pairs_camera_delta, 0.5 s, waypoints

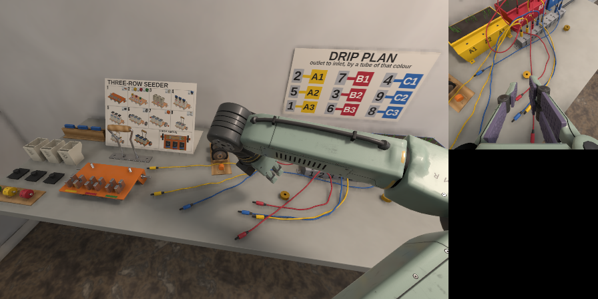R 129 60 542, 48 40 78, 61 48 -63, 22. Base. Head 9 38. Camera 550, 0 -79 -62

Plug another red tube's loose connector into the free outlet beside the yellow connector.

position x=-75 y=+107 z=-28 rotation rx=-21.3 ry=-14.6 rz=+30.2
